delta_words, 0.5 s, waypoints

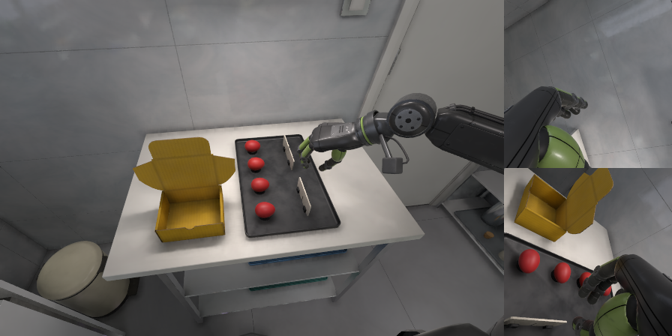R 156 396 394, -8 97 21, -95 -14 28, 23, tips 15 28 125, 23 66 125, 6 66 125, -10 40 66, -22 39 60. L -509 173 61, 50 -11 86, 80 -31 -51, 96, tips 15 12 123, 21 -106 124, 4 -106 125, -13 -107 122, -28 -104 102. Base. Head -13 46. Camera 1375, 0 72 69, 100 0 0

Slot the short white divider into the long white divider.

R left 11 down 85 away 35 tipaway 4 ccw 23 tipright 9 close 1t500500500i500500500m500500499r500500500l500500500 L right 0 tipaway 0 B500500500 E499500
